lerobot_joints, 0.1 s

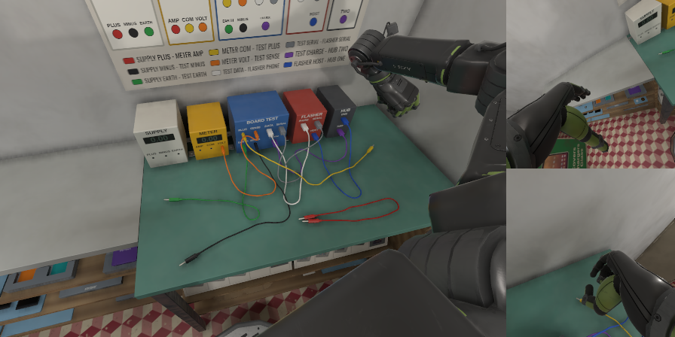R joints 112 69 -128 71 -113 101 -17, 396 -669 172, 18 -40 -90, -91 -41 0, 7, tips 17 31 106, 18 63 108, 7 43 74, -9 40 66, -21 39 59. L joints 111 96 -87 142 81 -81 46, 332 330 257, 0 -1 -100, -100 0 0, 96, tips 15 12 123, 21 -106 124, 4 -106 125, -13 -107 122, -28 -104 102. Torso joints 461. Base. Head -29 50. Camera 89 -33 576, 57 -32 -76, -49 -87 0
{"right_j1.pos": 111.6, "right_j2.pos": 68.9, "right_j3.pos": -127.8, "right_j4.pos": 70.7, "right_j5.pos": -113.0, "right_j6.pos": 101.4, "right_j7.pos": -17.2, "right_grip.pos": 8, "right_thumb_x.pos": 17.2, "right_thumb_y.pos": 30.9, "right_thumb_z.pos": 106.3, "right_index_x.pos": 17.8, "right_index_y.pos": 63.2, "right_index_z.pos": 108.0, "right_middle_x.pos": 6.5, "right_middle_y.pos": 43.1, "right_middle_z.pos": 74.1, "right_ring_x.pos": -9.5, "right_ring_y.pos": 40.1, "right_ring_z.pos": 65.9, "right_little_x.pos": -21.3, "right_little_y.pos": 39.1, "right_little_z.pos": 59.3, "left_j1.pos": 110.8, "left_j2.pos": 96.2, "left_j3.pos": -86.5, "left_j4.pos": 141.5, "left_j5.pos": 81.3, "left_j6.pos": -80.8, "left_j7.pos": 46.2, "left_grip.pos": 100, "left_thumb_x.pos": 15.0, "left_thumb_y.pos": 12.0, "left_thumb_z.pos": 123.1, "left_index_x.pos": 21.1, "left_index_y.pos": -105.7, "left_index_z.pos": 124.2, "left_middle_x.pos": 4.0, "left_middle_y.pos": -106.2, "left_middle_z.pos": 125.3, "left_ring_x.pos": -12.5, "left_ring_y.pos": -106.9, "left_ring_z.pos": 121.5, "left_little_x.pos": -28.1, "left_little_y.pos": -104.4, "left_little_z.pos": 102.2, "t1.pos": 460.7, "forward.pos": 0.0, "left.pos": 0.0, "turn_left.pos": 0.0, "pan.pos": -29.2, "tilt.pos": 49.5}

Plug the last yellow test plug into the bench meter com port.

{"right_j1.pos": 111.4, "right_j2.pos": 69.0, "right_j3.pos": -127.8, "right_j4.pos": 70.3, "right_j5.pos": -113.0, "right_j6.pos": 101.0, "right_j7.pos": -17.5, "right_grip.pos": 8, "right_thumb_x.pos": 17.2, "right_thumb_y.pos": 30.7, "right_thumb_z.pos": 106.4, "right_index_x.pos": 17.6, "right_index_y.pos": 62.9, "right_index_z.pos": 108.2, "right_middle_x.pos": 6.5, "right_middle_y.pos": 43.2, "right_middle_z.pos": 74.2, "right_ring_x.pos": -9.5, "right_ring_y.pos": 40.3, "right_ring_z.pos": 65.5, "right_little_x.pos": -21.0, "right_little_y.pos": 39.3, "right_little_z.pos": 59.0, "left_j1.pos": 111.0, "left_j2.pos": 95.7, "left_j3.pos": -86.3, "left_j4.pos": 141.9, "left_j5.pos": 81.3, "left_j6.pos": -81.2, "left_j7.pos": 46.9, "left_grip.pos": 100, "left_thumb_x.pos": 15.0, "left_thumb_y.pos": 12.0, "left_thumb_z.pos": 123.1, "left_index_x.pos": 21.1, "left_index_y.pos": -105.7, "left_index_z.pos": 124.2, "left_middle_x.pos": 4.0, "left_middle_y.pos": -106.2, "left_middle_z.pos": 125.3, "left_ring_x.pos": -12.5, "left_ring_y.pos": -106.9, "left_ring_z.pos": 121.5, "left_little_x.pos": -28.1, "left_little_y.pos": -104.4, "left_little_z.pos": 102.2, "t1.pos": 460.6, "forward.pos": 7.3, "left.pos": 32.8, "turn_left.pos": -1.6, "pan.pos": -29.2, "tilt.pos": 49.5}
